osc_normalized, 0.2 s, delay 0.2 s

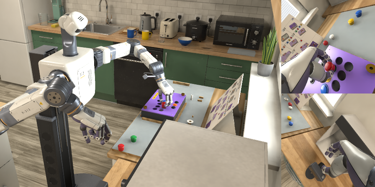R 420 -480 317, 0 0 -100, 94 35 0, 35, tips 15 22 124, 23 72 126, 6 72 125, -10 41 66, -21 39 60. L 508 245 102, 0 0 -100, -83 55 0, 22, tips 15 -29 124, 24 -66 125, 6 -66 125, -10 -43 56, -22 -41 51. Camera 796 -1181 897, -26 85 -45, 95 31 2

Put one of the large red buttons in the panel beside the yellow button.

[0.000, 0.000, 0.000, 0.000, 0.000, 0.000, 0.27, 0.000, 0.000, 0.000, 0.000, 0.000, 0.000, 0.000, 0.000, 0.000, 0.000, 0.000, 0.000, 0.000, 0.000, 0.000, 0.000, 0.000, 0.000, 0.000, 0.000, 0.000, 0.85, 0.000, 0.000, 0.000, 0.000, 0.000, 0.000, 0.000, 0.000, 0.000, 0.000, 0.000, 0.000, 0.000, 0.000, 0.000]
